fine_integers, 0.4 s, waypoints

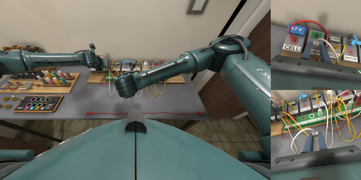R 445 29 103, 71 0 -70, 0 -100 -1, 16. L 635 209 68, 71 -1 -71, -1 -100 1, 26. Base. Head 0 52. Camera 105 0 475, 62 0 -79, 0 -100 0
44523,2901,10327,-28942,91,-12061,1575,63483,20850,6828,28907,-115,12001,2572,0,0,0,22,9057

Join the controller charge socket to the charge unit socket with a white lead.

45325,2918,10918,-28943,91,-12061,0,59554,21119,11978,29125,-498,11799,1872,-7,4,0,23,9054
